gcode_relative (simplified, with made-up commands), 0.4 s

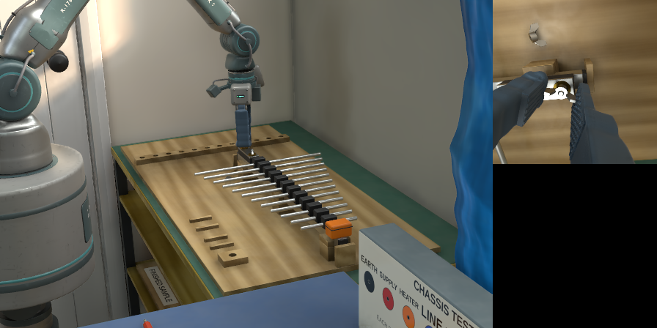R 564 135 96, 0 0 -100, 27 96 0, 30. Base. Camera 177 -1747 707, 19 92 -33, 97 -22 -5

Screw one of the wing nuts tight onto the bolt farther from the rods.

G91 G1 X7.8 Y-8.3 Z-0.1 A0.1 B-0.2 C-45.7 S20.9
